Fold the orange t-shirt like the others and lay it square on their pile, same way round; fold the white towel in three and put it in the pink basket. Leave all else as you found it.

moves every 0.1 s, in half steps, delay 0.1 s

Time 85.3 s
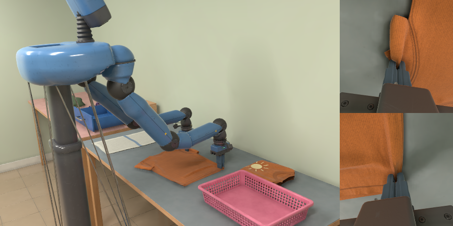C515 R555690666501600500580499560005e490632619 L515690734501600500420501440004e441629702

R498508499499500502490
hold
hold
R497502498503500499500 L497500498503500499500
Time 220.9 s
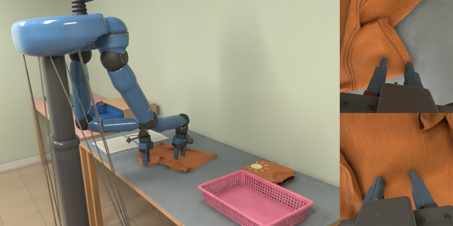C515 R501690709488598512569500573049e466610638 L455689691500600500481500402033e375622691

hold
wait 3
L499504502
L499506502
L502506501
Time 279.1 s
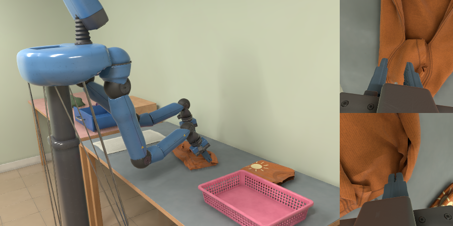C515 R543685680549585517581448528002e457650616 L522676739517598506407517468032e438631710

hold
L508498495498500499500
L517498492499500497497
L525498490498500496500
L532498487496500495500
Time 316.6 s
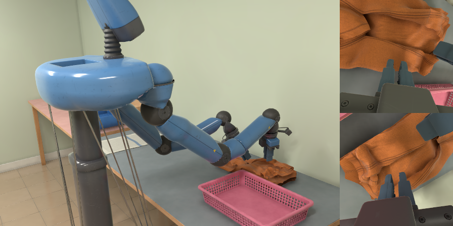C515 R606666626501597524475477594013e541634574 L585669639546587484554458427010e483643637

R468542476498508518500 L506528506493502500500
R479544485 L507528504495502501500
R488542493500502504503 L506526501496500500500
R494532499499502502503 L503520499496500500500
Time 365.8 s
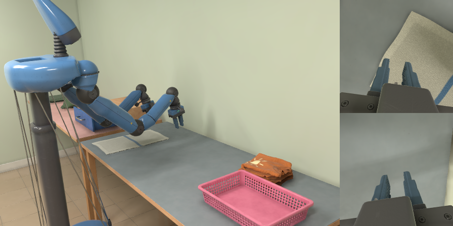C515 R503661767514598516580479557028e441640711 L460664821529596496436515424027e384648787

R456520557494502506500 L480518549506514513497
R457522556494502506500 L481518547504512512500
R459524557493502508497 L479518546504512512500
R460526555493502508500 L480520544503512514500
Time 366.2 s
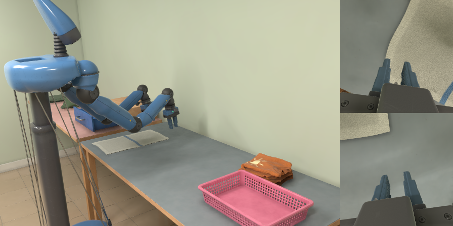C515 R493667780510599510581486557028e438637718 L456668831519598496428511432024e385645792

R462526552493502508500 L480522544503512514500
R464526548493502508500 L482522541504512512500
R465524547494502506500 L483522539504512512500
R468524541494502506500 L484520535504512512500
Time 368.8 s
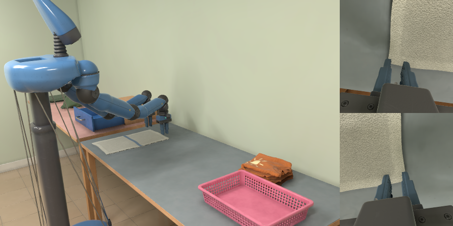C515 R480683798500600500584500555022e435624732 L449683847500600500416500446021e387639798

R503524495 L500524496
R502518497 L500518496
R501510498 L499510497
hold
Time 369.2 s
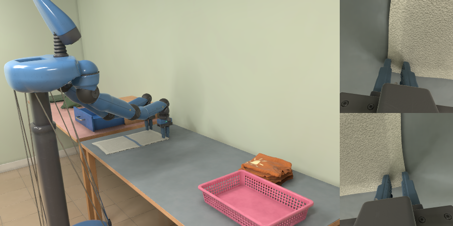C515 R480689797499600500584501554022e436624731 L449689846500600499416500446021e386640798

hold
hold
R500502500 L500502500
R500506500 L500506500
R500508500 L500506500
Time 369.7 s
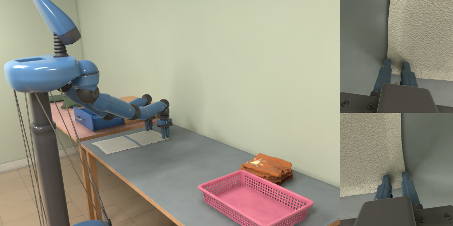C515 R480690797499600500584501554022e436624731 L449689846500600499416500446021e386640798

R498508499 L498506499
R498508499 L500508500
hold
R500510500 L500506500500500500500
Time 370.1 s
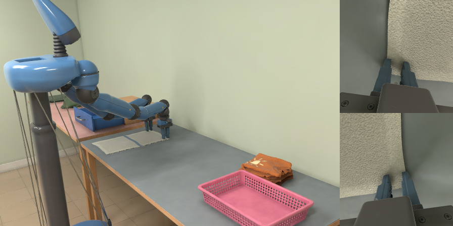C515 R480690797500600500584500554022e436623732 L449690846500600500416500446021e386640798

R500510500498500499497 L500508500500500500497
R498508499
R498510499 L498508499
R498510499
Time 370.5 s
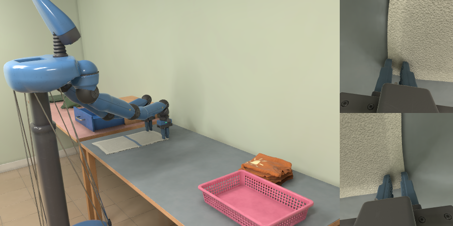C515 R480690797501600500584500554019e436623732 L449690846501600500416500446018e386641797

R498510499499500502497 L500508500500500500497
L498508499
R498510499500500500497 L498508499500500500497
R497508498
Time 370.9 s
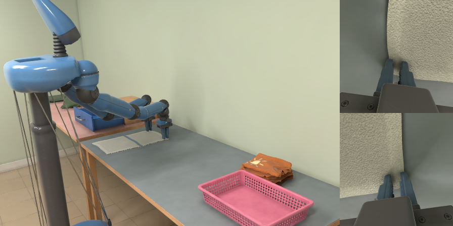C515 R480690797500600500584500554014e436624731 L449690845501600500416501446013e386641797

R497510498499500502497 L498510499499500502497
R497510498
R497510498499500502494 L498508499500500500494
R493510496500500500494 L495508497500500500494
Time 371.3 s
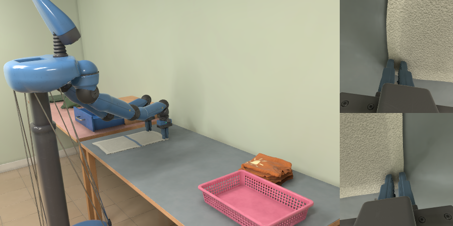C515 R480690797500600500584500554006e435624731 L448690845501600500416501446004e386641797

R491510495 L493508496
R494510494499498502495 L493510496
R496510495
R498510496497500501500
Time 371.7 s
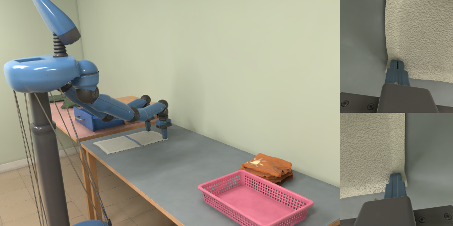C515 R479690796500600501584500554000e434627730 L448690845501600501416501446001e385643796

hold
hold
R498502496499500502510 L498500499498500503506
R498496496499500502514 L498494499498500503512
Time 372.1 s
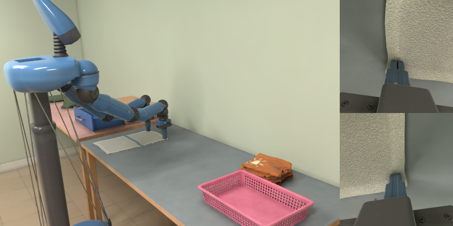C515 R479690796500600500584500554000e434627730 L447690845500600500416500446000e385642796

R498494499 L499492502
R498492499499500502529 L497490501499500502531
R495490497 L495490497
R492492493500500500522 L494492494500500500524
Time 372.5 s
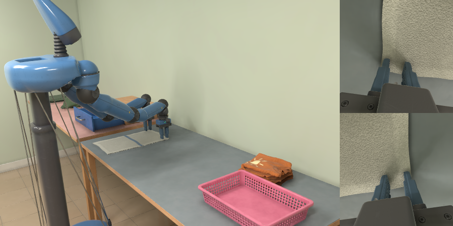C515 R478688796499600499584501554032e434627730 L447688845499600499416499446031e385642797

R490496494 L491494492
R490496494 L488496493
R491498495 L491498495
hold
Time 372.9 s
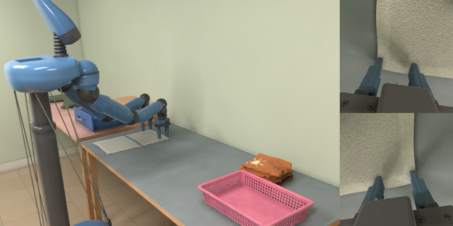C515 R476687795499600500584501554050e433630728 L445687843499600499416499446049e384644796

L500500500
hold
hold
hold
R500502500 L500502500
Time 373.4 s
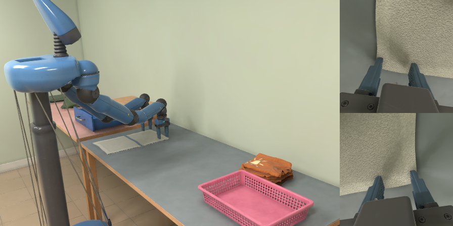C515 R476688795499600499584501554050e432631728 L445687843499600499416499446049e383644796

R502506501 L502506501501500498500
R502508501501500498500 L502508501
R500508500 L502508501501500498500
L501506498
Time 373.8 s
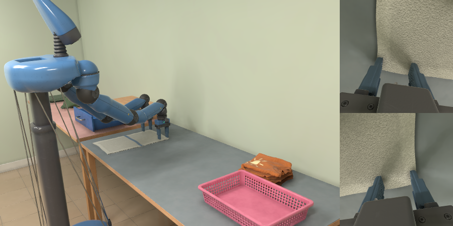C515 R476689795500600500584500554050e432631728 L445688844500600500416500446049e383644796

hold
hold
R501500498
hold
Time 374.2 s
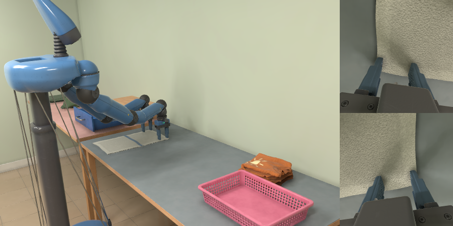C515 R476689795500600500584500554050e432631728 L445689843500600500416500446049e383644795

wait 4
R501502498 L500500500
R501504498 L500504500
R500506500 L500506500
R500508500 L500508500
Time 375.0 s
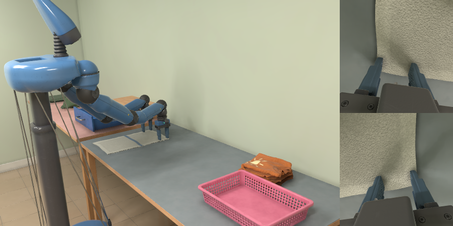C515 R477690794500600500584500554050e432631728 L445690843500600500416500446049e383644795

R500510500 L500510500
hold
R500508500
hold
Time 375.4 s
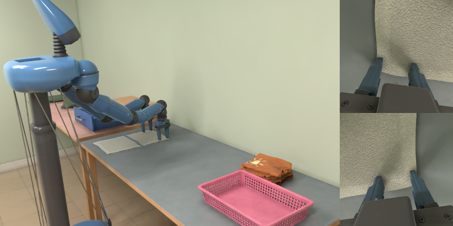C515 R477690795500600500584500554050e433631728 L445690843500600500416500446049e383644795

R498510499500500500492 L498510499500500500493
R497508498 L497510498
R495508497499500502490 L495510497499500502490
R495510497 L495510497
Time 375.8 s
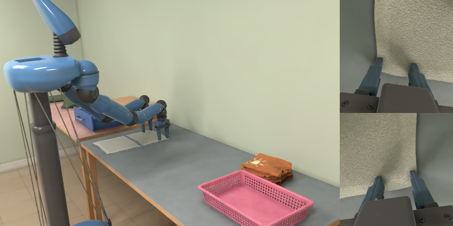C515 R476690794500600500584500554050e432632728 L445690843500600500416500446049e383645795

R495510497 L495510497500500500490
R496510495498500499490 L495508497500500500490
R496510495498500499490 L495510497500500500490
R495510497500500500497 L496510500500500500497
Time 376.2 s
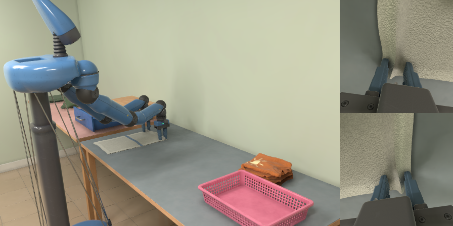C515 R475690794501600500584499554030e431633727 L444690842501600500416501446029e382646794

R495510497499500502490 L496510500499500502490
R495510497 L497510498
R497510498499500502496 L497510498500500500497
R495510497 L495510497
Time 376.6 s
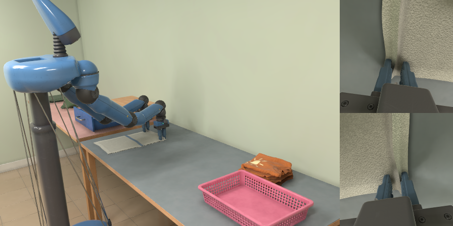C515 R475690793500600500584500554017e431634727 L444690842501600500416501446017e381646794

R496510495498500499493 L495510497499500502493
R494510494 L493510496
R491510495499500502494 L493510496499500502494
R490512494499500502494 L491510495499500502494
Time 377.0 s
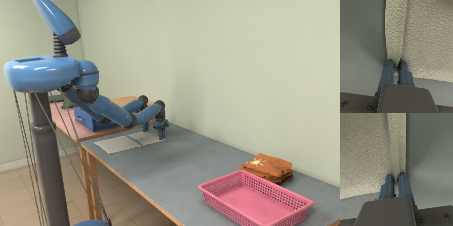C515 R474690793500600500584499554006e430635726 L443690842501600500416501446007e381647794

L491510495
R496510495
L496510500
R497510498497500501490
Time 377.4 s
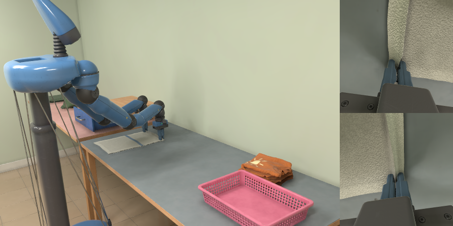C515 R473690792501600501584499554006e430636725 L442690841500600500416500446007e380648793

hold
hold
R495504497501500498500 L494504499502500497500
R491496495503500495500 L492496498504500493500
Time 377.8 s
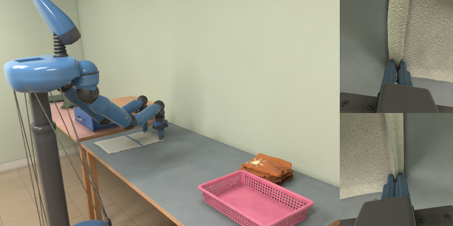C515 R473690792501600501584499554005e429637725 L442690841502600501416502446007e379648793

R490488494506500490500 L490488494506500490500
R487482490509500485500 L486480492508500486500
R482476487511500481500 L481476489511500481500
R479470485513500478500 L478472487515500479490
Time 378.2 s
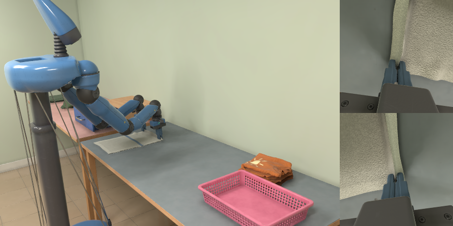C515 R470686790511599507583487554005e423645719 L439686839512599507417514446006e373654788

R473468483516500474500 L473470483517500475500
R469470481517500473500 L467470480517500473500
R467474478517500473500 L466474479517500473500
R465478477517500473500 L464476478518500474500
